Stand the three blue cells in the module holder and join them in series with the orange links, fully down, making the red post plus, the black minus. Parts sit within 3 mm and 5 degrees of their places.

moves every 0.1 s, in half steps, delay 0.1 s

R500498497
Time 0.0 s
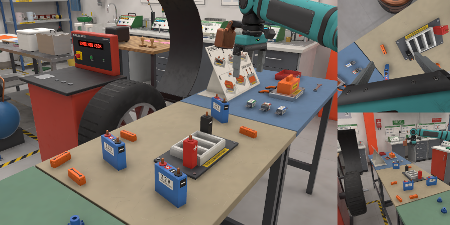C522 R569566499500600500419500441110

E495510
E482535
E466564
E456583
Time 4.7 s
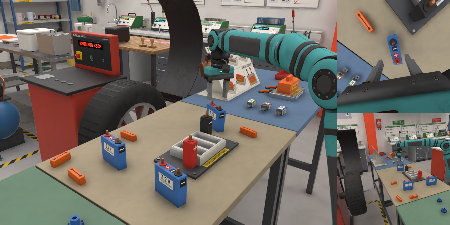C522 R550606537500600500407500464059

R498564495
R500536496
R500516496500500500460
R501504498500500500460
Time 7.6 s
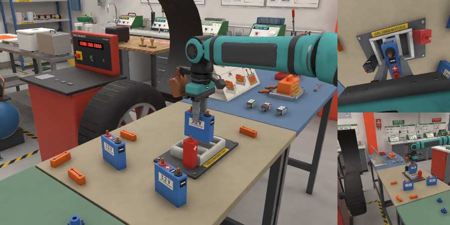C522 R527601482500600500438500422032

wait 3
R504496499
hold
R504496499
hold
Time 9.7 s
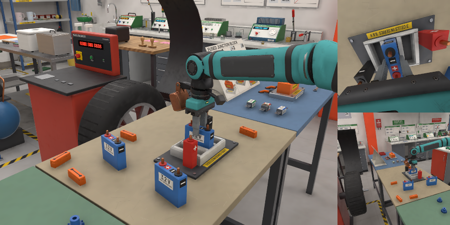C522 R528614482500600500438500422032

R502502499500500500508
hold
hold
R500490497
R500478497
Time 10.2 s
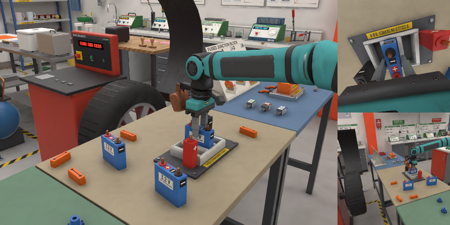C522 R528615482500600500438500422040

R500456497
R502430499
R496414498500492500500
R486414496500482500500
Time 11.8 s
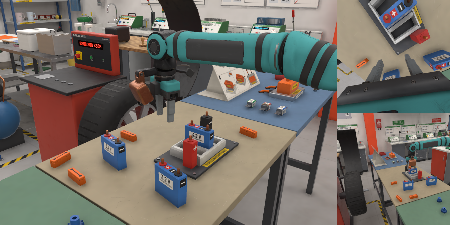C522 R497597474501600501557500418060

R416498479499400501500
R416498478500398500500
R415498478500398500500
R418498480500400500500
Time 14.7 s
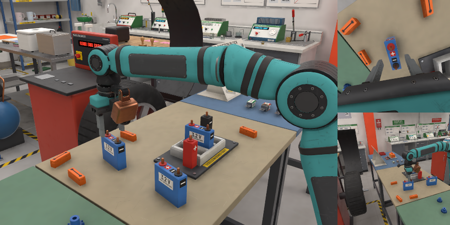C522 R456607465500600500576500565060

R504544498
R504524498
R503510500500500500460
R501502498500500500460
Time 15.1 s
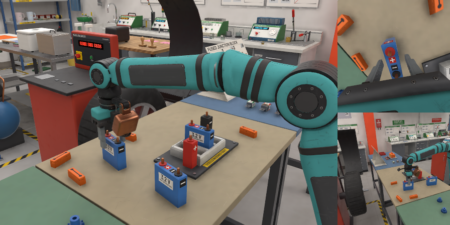C522 R456616465500600500576500565060

R501500498500500500460
R503498500500500500468
R503496500
R506486500500504500500
R513470500500512500500
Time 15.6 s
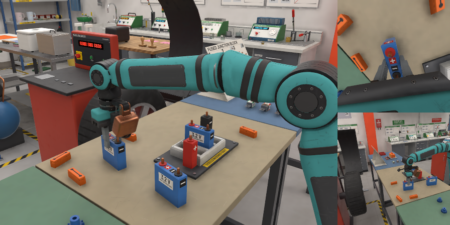C522 R456617465500600500576500565032

R527436502500532500500
R543402504502552501500
R558372506502572501500
R570362506502588501500
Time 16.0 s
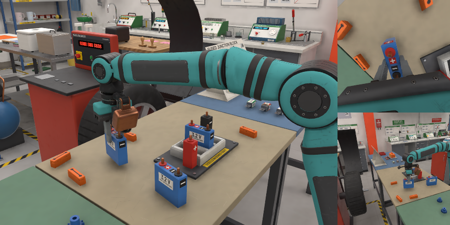C522 R460607466500600500587500549032

R576372508499596502500
R580392508499602502500
R580424509500602502500
R580454507500602500500
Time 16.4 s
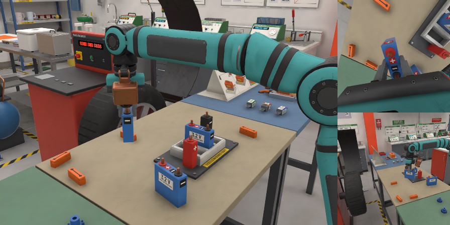C522 R472588467500600500600500496032

R579476507500602500500
R579488508500602500500
R579490508500602500500
R580494508500602500500
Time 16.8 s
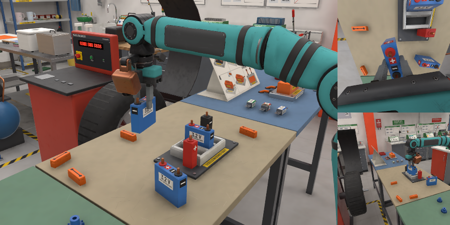C522 R485585468500600500581500442032

R579494507500602500500
R580494507500602500500
R579494507500602500500
R581494507502602501500
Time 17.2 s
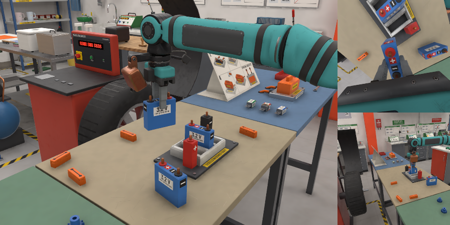C522 R497585470500600500536500407032

R579494507502602501500
R580494508500600500500
R576494506500598500500
R572498506500592500500
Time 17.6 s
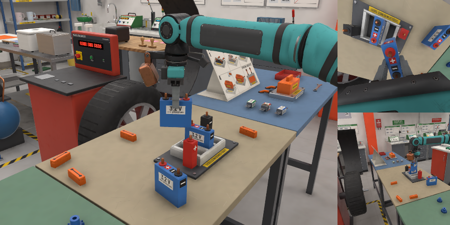C522 R510585471500600500479500402032

R557516504502574499500
R543538503502556499500
R524566502500532500500
R513580498500516500500
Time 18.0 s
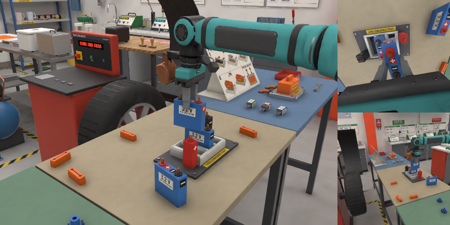C522 R519589472500600500441500419032

R506572498
R503552498
R502526499
hold
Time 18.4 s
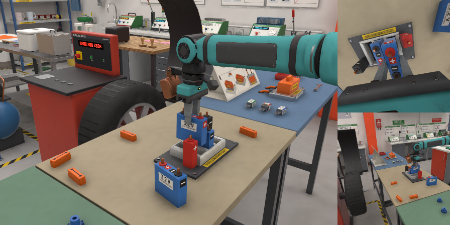C522 R520600472500600500438500422032

hold
hold
hold
R502506499
R502518499
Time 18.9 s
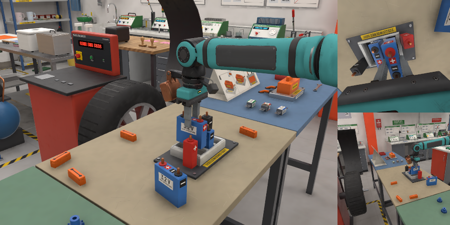C522 R520602472500600500438500421032

R502528499
R502534499
R502538499
R502538499
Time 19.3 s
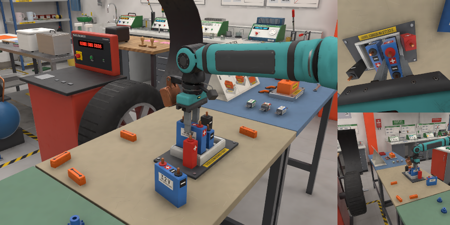C522 R520608472500600500438500422032

R502536499
R502528499
R502514499
R502504499
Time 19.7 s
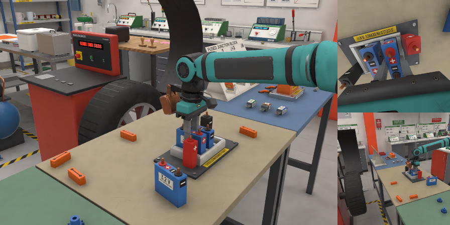C522 R520614472500600500438500421032

hold
hold
R502500499500500500510
R502500499500500500508
hold
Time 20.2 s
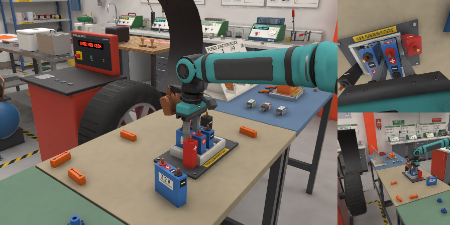C522 R520614472500600500438500421041

hold
R502492499
R502482499
R502460499
R502432499
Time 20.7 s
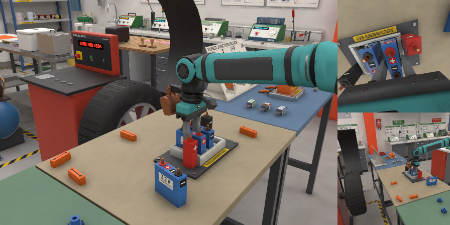C522 R520613472500600500438500421040

R500416490500502500500
R493414475
R485430448500506500500
R472454417500508500500
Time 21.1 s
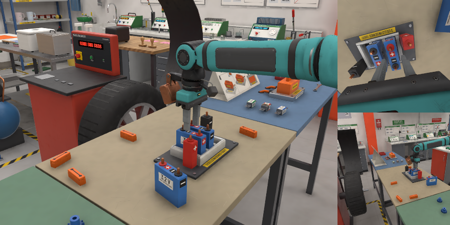C522 R519601470500600500437500422040

R463476388500512500520
R457490367500514500500
R454496355500516500500
R453498349500516500500
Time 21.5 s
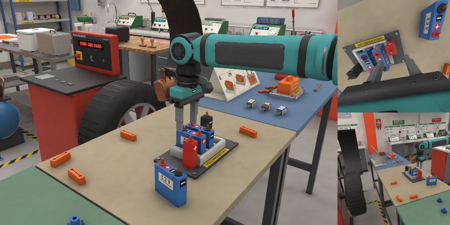C522 R513597453500600501432500426060

R455504353499516501500
R457514363499516501500
R464526387499514501500
R473532418
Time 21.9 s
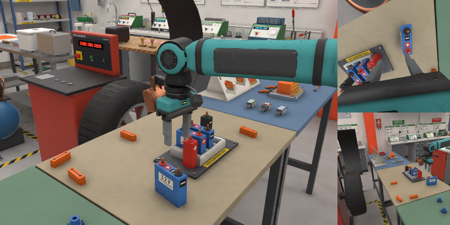C522 R506598429500600501426501433060

R484528448499506501500
R494516473
hold
R501500496
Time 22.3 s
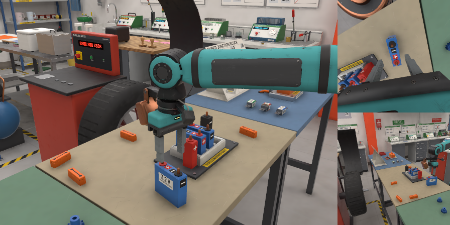C522 R503602421500600501424500435060

hold
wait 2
R503516500
R501538498
R501560498
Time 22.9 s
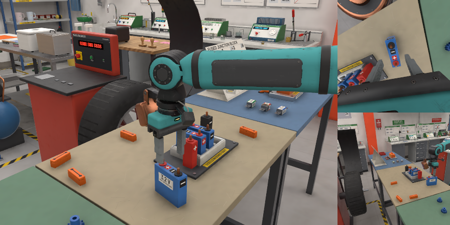C522 R503604421500600500424500435060

R500570500
R503562500
R503544500
R503524500
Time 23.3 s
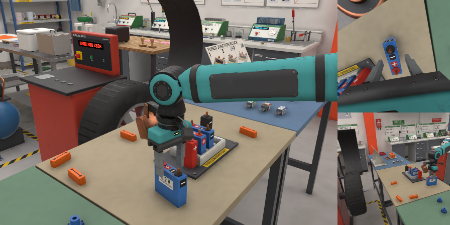C522 R502614421500600500424500435060

R501512498500500500460
R501504498500500500460
R501500498500500500460
R503498500500500500463
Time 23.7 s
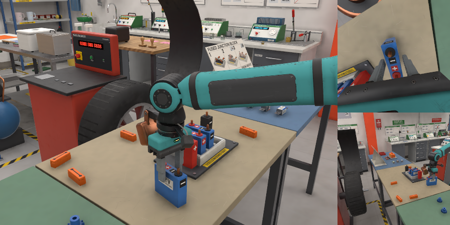C522 R502617421500600500424500435037

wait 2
R503496500
R505486504500506500500
R507468511500512500500
R515436526500532500500
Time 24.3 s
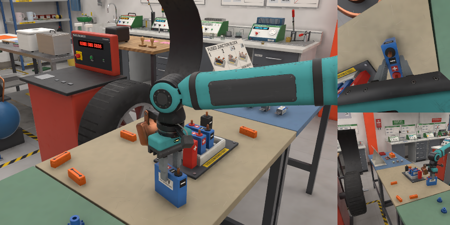C522 R503616421500600500423500437032

R523406542500550500500
R531376560500572500500
R537360573500588500500
R540354582502598501500
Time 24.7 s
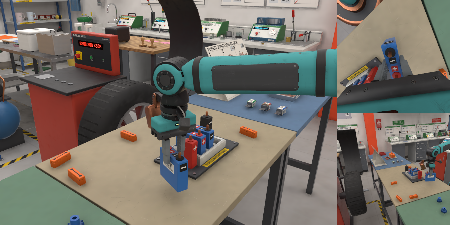C522 R506602428500600500408500462032

R543360586502602501500
R543382585502602500500
R543408586500602500500
R543442586500602500500
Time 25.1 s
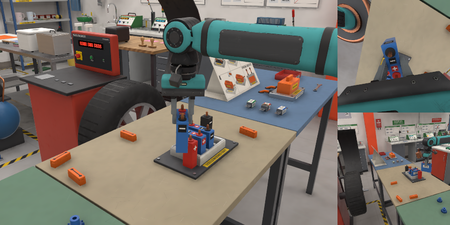C522 R512581442499600500402499518032

R543466586500604500500
R542484586500604500500
R543492586499604498500
R541494585502602499500
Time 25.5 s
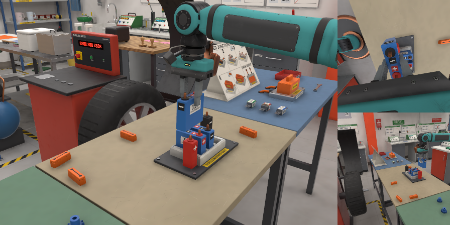C522 R518576454499600500423500564032

R541494586501602499500
R543494584501602498500
R543494587500604500500
R542494586500604500500
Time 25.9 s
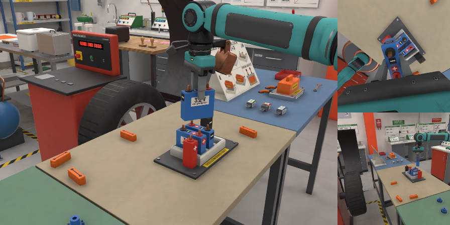C522 R525576470500600500478500597032

R542496583500602500500
R540510580500598500500
R537526575500592500500
R532558561500574500500
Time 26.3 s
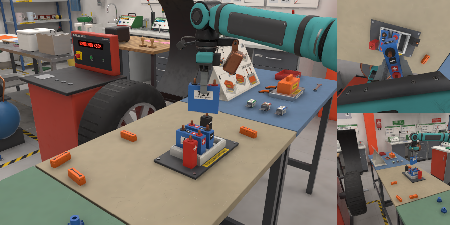C522 R532577484500600500534500594032

R525584546500554500500
R514602524500532500500
R507604510
R503584500
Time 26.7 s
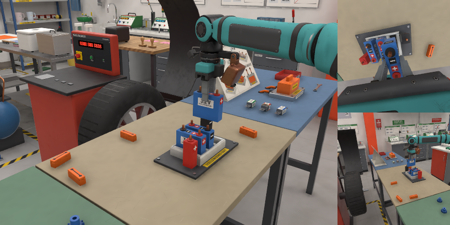C522 R535589491500600500560500580032

R502558496
R502528496
hold
hold
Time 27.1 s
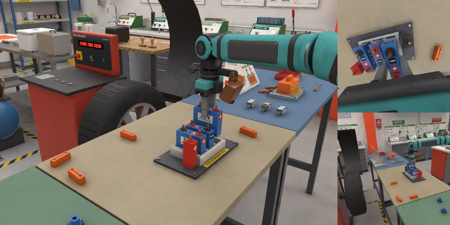C522 R535602492500600500562500578032

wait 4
R500494497
hold
hold
R500506497
R500518497
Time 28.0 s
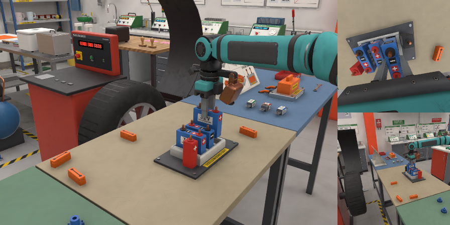C522 R535602492500600500562500579032

R499528498
R499532498
R500536497
R500538497
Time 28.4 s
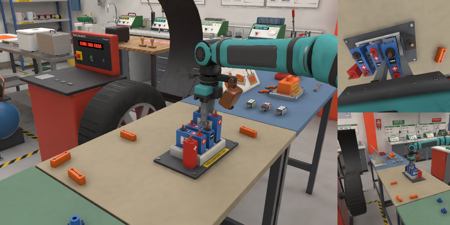C522 R535607492500600500562500579032

R500536497
R500528497
R500516497
hold
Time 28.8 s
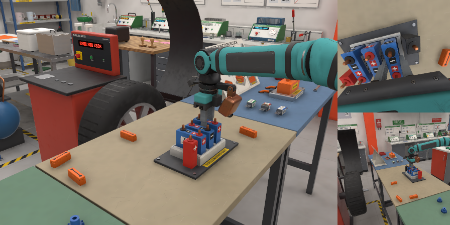C522 R535614492500600500562500579032

hold
hold
R500498497500500500510
R500498497500500500508
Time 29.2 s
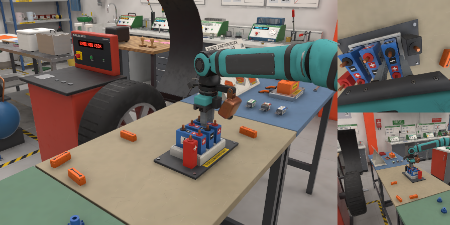C522 R535614492500600500562500579032

hold
R502500499
R502492499
R502480499
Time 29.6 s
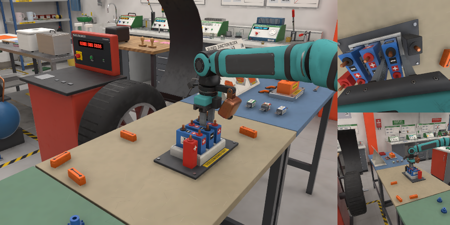C522 R535614491500600500562500579040

R502454499
R502426499
R493412498
R479414493500498500500
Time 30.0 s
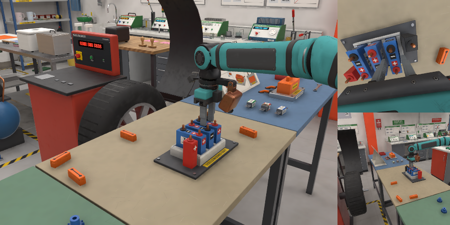C522 R535605491500600500562500579040

R452434487500492500500
R417460481500486500500
R382482475500480500500
R357494471500476500500
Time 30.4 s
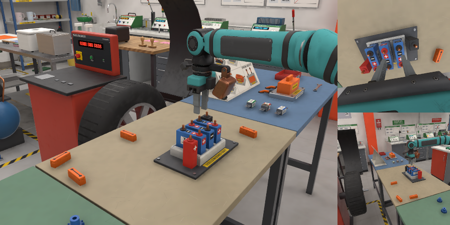C522 R524596489500600500557500582040

R344498467500474500500
R337498464501474502500
R337498464499474503506
R335498464499472503500
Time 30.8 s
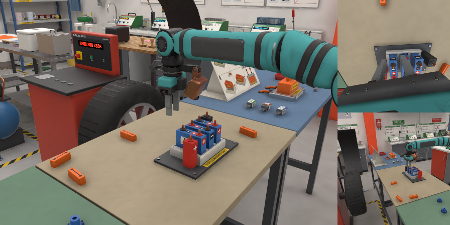C522 R498596484501600500544499590046

R335498464499472503500
R335498464501472502500
R335498465501472502500
R337498465501472502500
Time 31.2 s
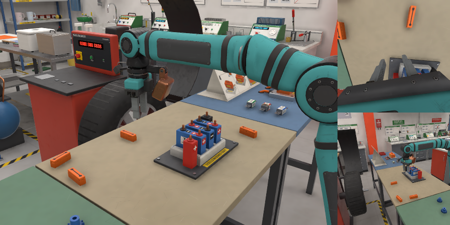C522 R471596478500600501530499595046

R336498465498474501500
R335498466498474501500
R336506466498474502500
R336518464500472502500
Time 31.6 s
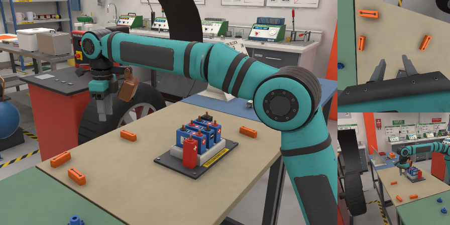C522 R443596473501600500515500599046

R341540466500472502500
R347566467500474502500
R357588470500476502500
R367598473500478502500
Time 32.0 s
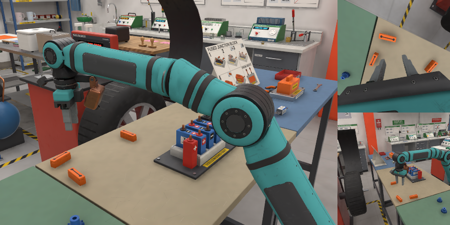C522 R418606468501600500500500600046

R388590476500482502500
R416570483500486502500
R451542489
R478518494
